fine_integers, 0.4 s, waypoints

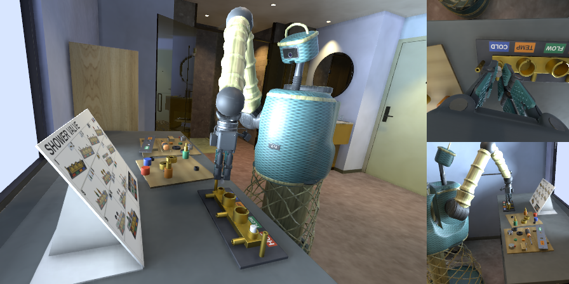R 672 36 94, -1 -1 -100, 71 70 -1, 12. Base. Camera 1194 411 364, -75 -61 -25, -65 76 9
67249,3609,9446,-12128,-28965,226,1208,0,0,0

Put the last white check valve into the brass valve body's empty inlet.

67215,3726,8355,-11918,-29061,192,0,2,0,1
